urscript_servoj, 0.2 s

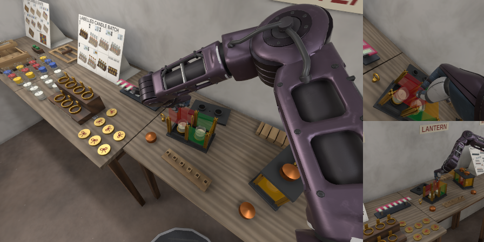R joints 111 -1 -122 94 73 -80 128, 525 47 186, 9 -4 -100, 86 -50 10, 0, tips 13 34 105, 14 45 106, 6 37 54, -9 35 48, -18 34 44. Torso joints 673. Base. Head 4 50. Camera 128 5 590, 64 4 -76, 7 -100 0
servoj([1.9453, -0.0223, -2.1353, 1.6460, 1.2722, -1.3929, 2.2352])
rq_move(255)
set_thumb([0.013, 0.034, 0.105])
set_index([0.014, 0.045, 0.106])
set_middle([0.006, 0.037, 0.054])
set_ring([-0.009, 0.035, 0.048])
set_little([-0.018, 0.034, 0.044])
set_torso([0.673])
set_base([0.000, 0.000, 0.0000])
set_head([0.0690, 0.8689])

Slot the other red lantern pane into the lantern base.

servoj([1.8825, -0.0316, -2.1515, 1.6309, 1.2187, -1.3907, 2.2643])
set_thumb([0.014, 0.042, 0.102])
set_index([0.015, 0.037, 0.103])
set_ring([-0.009, 0.036, 0.048])
set_base([0.000, 0.000, 0.0001])
